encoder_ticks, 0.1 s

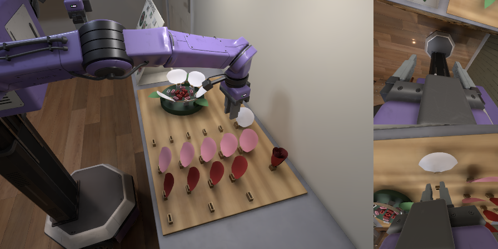R joints 102 14 38 39 -19 -82 29, 686 -253 81, 5 1 -100, 10 -99 0, 21. L joints 160 40 58 139 -16 -84 99, 270 107 257, 0 0 -100, 0 -100 0, 94. Torso joints 761. Base. Camera 387 -716 557, 21 68 -71, 95 -30 -1
3208,2206,2476,2490,1836,1114,2378,21,3869,2506,2708,3633,1865,1090,3175,94,761,0,0,2048

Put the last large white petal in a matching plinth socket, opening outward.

3162,2185,2460,2426,1850,1126,2437,21,3869,2507,2708,3633,1865,1090,3175,94,761,0,0,2048
